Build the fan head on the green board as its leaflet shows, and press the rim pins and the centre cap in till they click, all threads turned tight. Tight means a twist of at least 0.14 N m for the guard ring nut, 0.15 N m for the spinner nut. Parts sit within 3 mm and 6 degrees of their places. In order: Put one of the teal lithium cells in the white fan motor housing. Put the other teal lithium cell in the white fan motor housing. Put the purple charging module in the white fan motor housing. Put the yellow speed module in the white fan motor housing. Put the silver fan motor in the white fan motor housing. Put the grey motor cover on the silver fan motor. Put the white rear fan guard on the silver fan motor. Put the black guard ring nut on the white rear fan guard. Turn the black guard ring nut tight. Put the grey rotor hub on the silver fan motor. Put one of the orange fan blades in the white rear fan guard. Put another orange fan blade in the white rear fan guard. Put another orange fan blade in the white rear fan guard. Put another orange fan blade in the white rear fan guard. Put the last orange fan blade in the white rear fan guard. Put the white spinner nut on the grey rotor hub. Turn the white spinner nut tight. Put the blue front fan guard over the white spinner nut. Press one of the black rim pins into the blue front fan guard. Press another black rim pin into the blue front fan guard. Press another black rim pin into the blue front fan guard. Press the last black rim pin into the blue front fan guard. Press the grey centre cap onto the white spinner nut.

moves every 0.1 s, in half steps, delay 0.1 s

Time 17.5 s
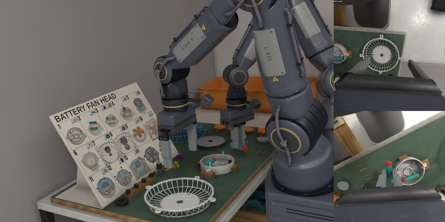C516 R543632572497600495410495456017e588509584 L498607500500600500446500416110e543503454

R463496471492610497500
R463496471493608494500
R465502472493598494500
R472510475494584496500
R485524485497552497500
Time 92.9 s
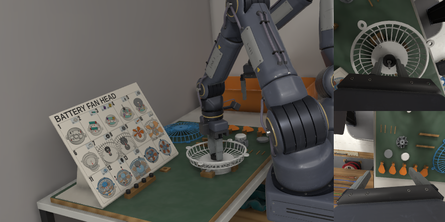C516 R575607623500600500407500537110e625502584 L526637568500600500516500401037e548517524

L503500497502620499500
L503500497500620500500
L503500497500618500500
L503498497499620498497
L501498497499618498497
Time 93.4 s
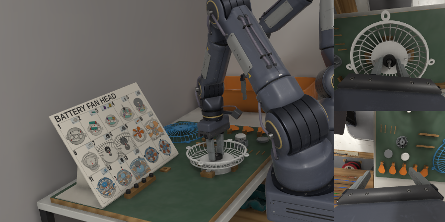C516 R575607623500600500407500537110e625502584 L526637568501600500419500441037e535518519

L501498497500620500500
L501498497500618500500
L501498497500616500497
L501498497500620500500
L501498497500620500497
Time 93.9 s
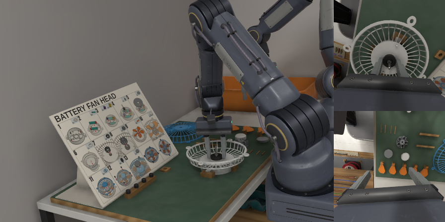C516 R575607623500600500407500537110e625502584 L526637568500600499411500545037e524521515

L501498497500618500497
L501498497500618500500
L501498497500620500497
L501498497500614500497
L501498497500592500497
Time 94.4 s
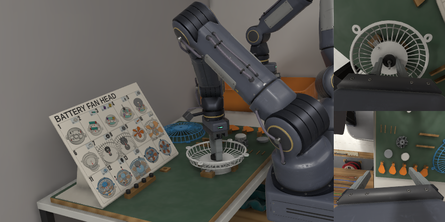C516 R575607623500600500407500537110e625502584 L526637568499600499497501600037e514527511

L501498497500568500500
L501498497500556500500
L499498498500550500500
L499498498500538500500
L499498498500526500500
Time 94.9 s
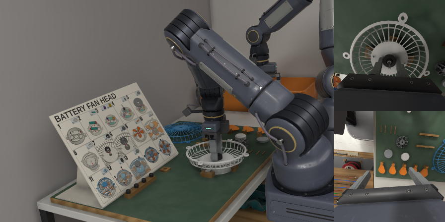C516 R575607623500600500407500537110e625502584 L526637568499600499546501589037e510530509

L501498497500492500500
hold
hold
L501498497500500500497
L501498497500500500497
L501498497500508500497
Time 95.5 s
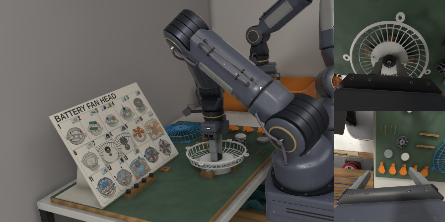C516 R575607623500600500407500537110e625502584 L526637568499600499543501590037e510529509

L501498497500528500497
L501498497500546500497
L501498497500496500500
hold
hold
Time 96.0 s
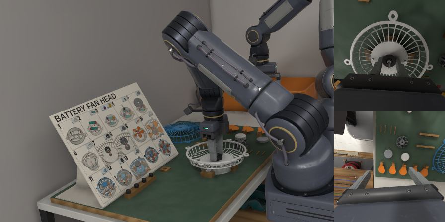C516 R575607623500600500407500537110e625502584 L526637568499600499550501587037e509530509

hold
hold
L501500497500498500510
hold
hold
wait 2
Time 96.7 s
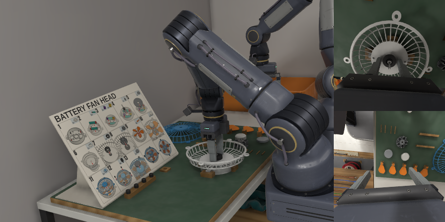C516 R575607623500600500407500537110e625502584 L526637568500600499549501587047e509530509

hold
hold
hold
L499498498
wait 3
R484520489500498500460 L501472497
R464542479500496500460 L499442494500498500500
R444566468500494500460 L493422479500490500500
R434580459500492500500 L483422457500478500500
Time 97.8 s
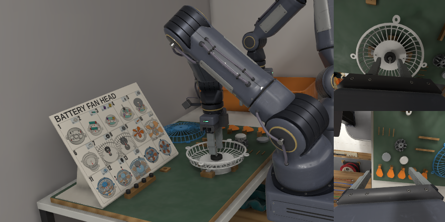C516 R568616620500600499406500535110e613503585 L525627566499600499546501589047e511525503

R431584458501490502500 L471440425502460499500
R435578461501492502467 L461460399500444500500
R449558470501494502500 L458474387500436500500
R465540481501496502500 L455476384500434500500
R484518489 L455476384500436500500
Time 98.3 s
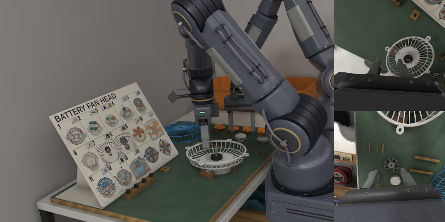C516 R553634611500600500404500529064e589510587 L515616541500600500499500600047e519512477

R496506495 L456476386500436500500
L456476386500434500500
L457476390499436498500
L458476392497438499500
L461478399498444501500
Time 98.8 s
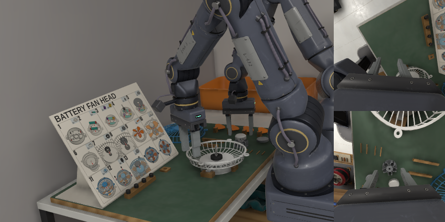C516 R552635611500600500404500529064e588510587 L503610512500600500443500582047e535506457

L470482423500456500500
L478488446500470500500
L490494474498486501500
hold
hold
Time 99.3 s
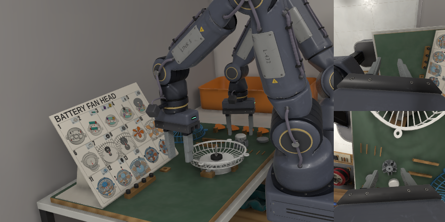C516 R552635611500600500404500529064e588510587 L498607500500600500425500566047e542504452

hold
hold
hold
L503500501
hold
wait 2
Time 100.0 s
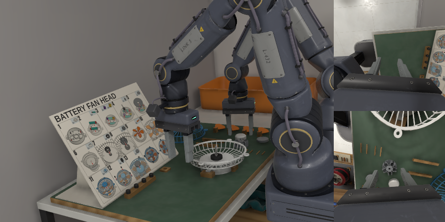C516 R552635611500600500404500529064e588510587 L498608500500600500425500566047e542504452

R502522499
R500544500
R501546502
R502532499
R502514499 L502498499
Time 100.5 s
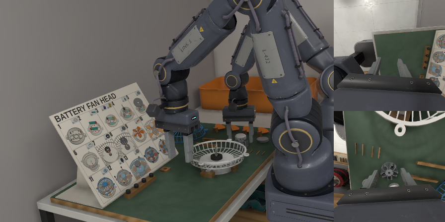C516 R552643611500600500404500529064e581515591 L498608500500600500425500566047e542504452

R502504499
hold
R502500499500500500460
R502498499500500500460
R502498499500500500460
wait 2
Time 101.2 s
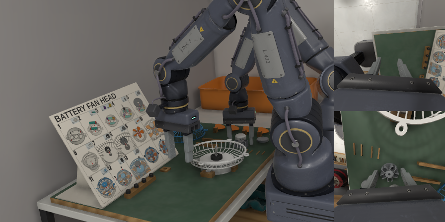C516 R552644611500600500404500529052e581515591 L498608500500600500425500566047e542504452

R502500499500500500460
R502500499500500500490
R502500499500500500490
R502500499500500500490
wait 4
R502470499
R498438496
R487420475500494500500
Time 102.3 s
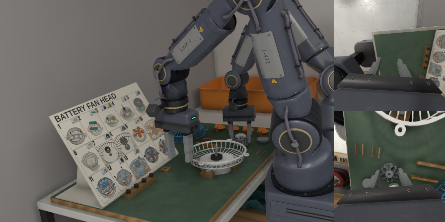C516 R552638611500600500404500528050e585512588 L498608500500600500425500566047e542504452

R472420451500488500500
R454438422500482500500
R442462399500476500500
R436478391500474500500
R436480391500474500500
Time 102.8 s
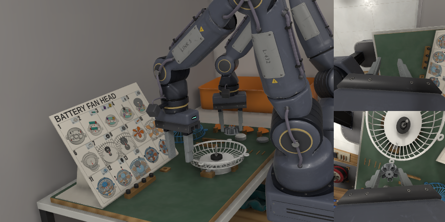C516 R539624590500600500401500511050e588506575 L498608500500600500425500566047e542504452

R437480392498474501500
R443484401498476501500
R459502428498484501500 L503498501
R477516458498490501500
R492516482
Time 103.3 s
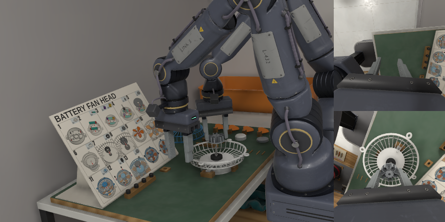C516 R526623568500600500400500493050e581508566 L498608500500600500425500566047e542504452

hold
hold
hold
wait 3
R503498503
hold
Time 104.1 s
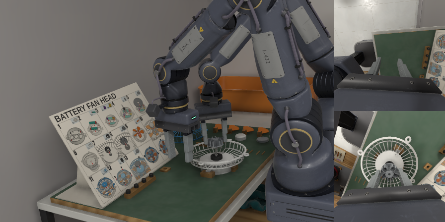C516 R526624568500600499400500493050e580508566 L498607500500600500425500566047e542504452

hold
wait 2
R501502502
R501504502
R500508500
R502510499
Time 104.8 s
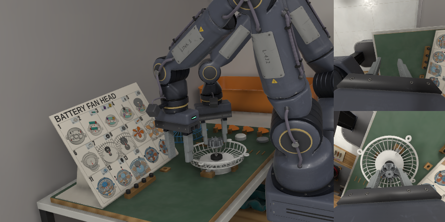C516 R526624568500600499400500493050e579509566 L498607500500600500425500566047e542504452

R502510499502500499500
R503510501
R503510501
R503510501
R502510499
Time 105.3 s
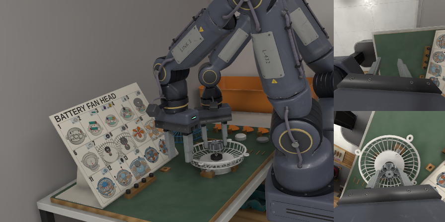C516 R526627568500600500400500493050e577510565 L498607500500600500425500566047e542504452

R502510499
R503510501
R503510501
R503512501
R503512501
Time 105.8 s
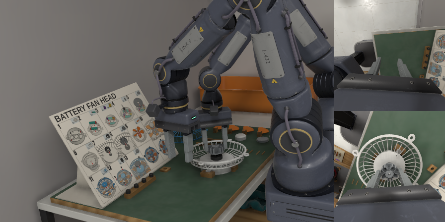C516 R526630568500600500400500493050e575511565 L498607500500600500425500566047e542504452

R503510501
hold
hold
hold
R502500499501500502510
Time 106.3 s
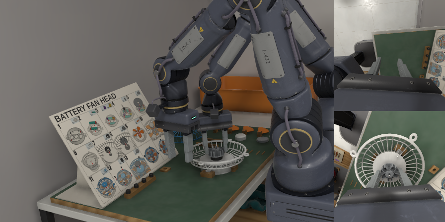C516 R526632568500600500400500493050e574512565 L498608500500600500425500566047e542504452

R502500499501500502508
hold
hold
hold
R503498501
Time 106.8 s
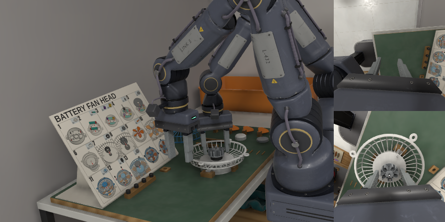C516 R526633568500600500400500493058e574512565 L498608500500600500425500566047e542504452

hold
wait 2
R503470501
R508446508500502500490
R533446529501514502500
R559462555503526503500
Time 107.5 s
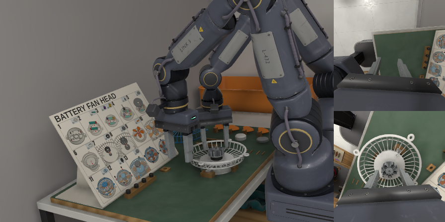C516 R527625569499600500400499495058e582508566 L498608500500600500425500566047e542504452

R579484574504532505500
R589504581504536505500
R592514584504538505500
R590514585504538505500
R590514585504536505500
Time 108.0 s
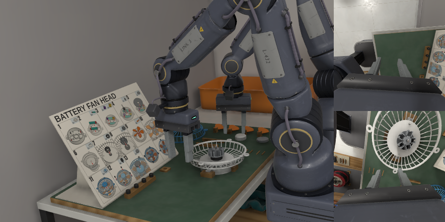C516 R548624589496600504404495526048e597503573 L498607500500600500425500566047e542504452

R591514586505538506500
R590514585503538507500
R590514585503536507500
R593516586503538507500
R590514585503538507500
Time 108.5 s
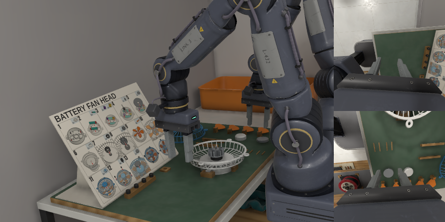C516 R572628612491599509419488557048e609503583 L498607500500600500425500566047e542504452

R587514582503536507500
R579514574502532505500
R557522554502522504500
R531528530501512502500
R511520510
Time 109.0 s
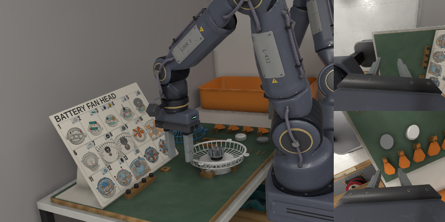C516 R591633630489599513438483576048e614506593 L498607500500600500425500566047e542504452

R503506503
hold
hold
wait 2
R501498497
R498498496
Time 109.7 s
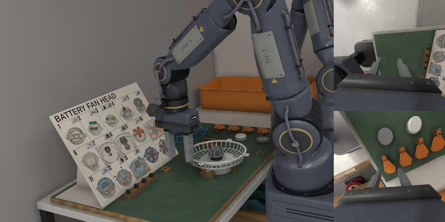C516 R592635631489599513439483577048e613506594 L498607500500600500425500566047e542504452

hold
hold
hold
R499524503501502502500
R496546506
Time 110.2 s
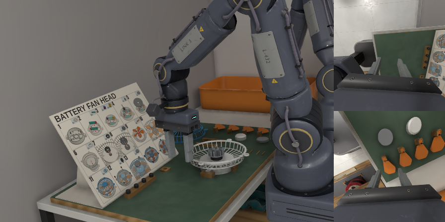C516 R591637631489598513439483577048e612507595 L498607500500600500425500566047e542504452

R496546506
R497532503
R500516500
hold
hold
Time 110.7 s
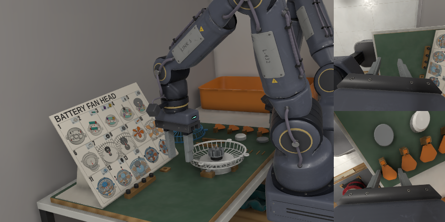C516 R591644632489598513439483578048e609512603 L498607500500600500425500566047e542504452

R502500499500500500460
R502500499500500500460
R502500499500500500460
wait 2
R502498499500500500490
R502494499502500499490
R500486500502500499490
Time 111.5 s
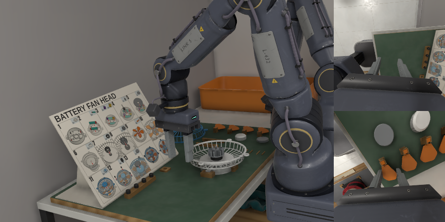C516 R591644632489599513439483578039e608512603 L498607500500600500425500566047e542504452

R499484498
R501490497
hold
hold
hold
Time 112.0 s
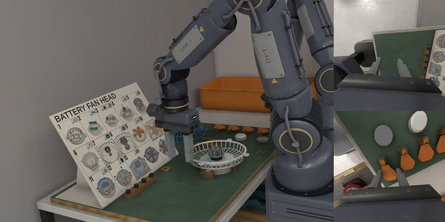C516 R591642632489598514439482577039e608511601 L498607500500600500425500566047e542504452

hold
R502474499
R499446498
R489432490500492500500e538466439
R473432479502480499500
R445452455505460498500
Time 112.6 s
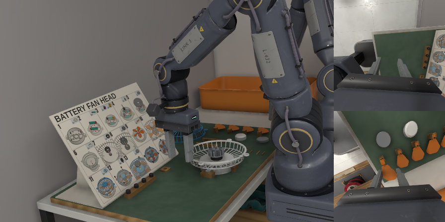C516 R588630630488598514434482573039e616504589 L498607500500600500425500566047e542504452

R417470432508440499500
R403482421510432498500
R399486416512428497500
R396486415513426499500
R397486417513428499500
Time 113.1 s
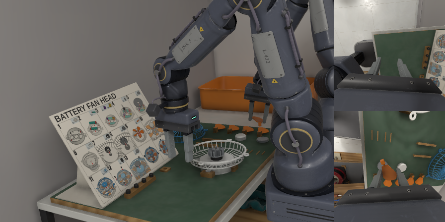C516 R563624610483597515404480521039e610502580 L498607500500600500425500566047e542504452

R397486417513428499500
R400488418514428498500
R399488416516428497500
R400486418516430497500
R397486417516428497500
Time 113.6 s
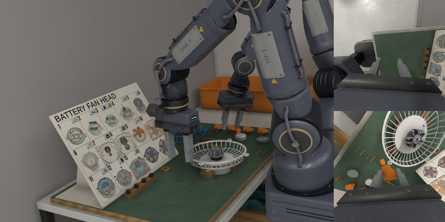C516 R535621588476596515412486455039e596503572 L498607500500600500425500566047e542504452

R401488420517430499500
R410492426517438499500
R420500435517444499500
R451516458511464500500
R478528481504484500500
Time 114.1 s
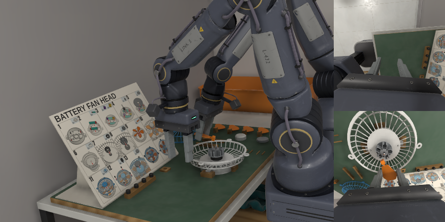C516 R513621571471594515447497415039e583507565 L498608500500600500425500566047e542504452

R494522496500494500500
hold
hold
R504498500
hold
hold
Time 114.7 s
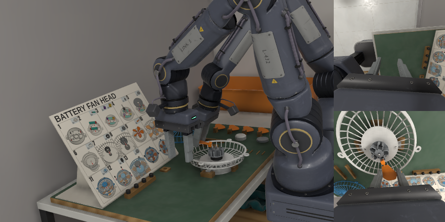C516 R512624570471594514449497414039e580509565 L498607500500600500425500566047e542504452

hold
R503498503
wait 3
R503502501
R503506501
R504508500
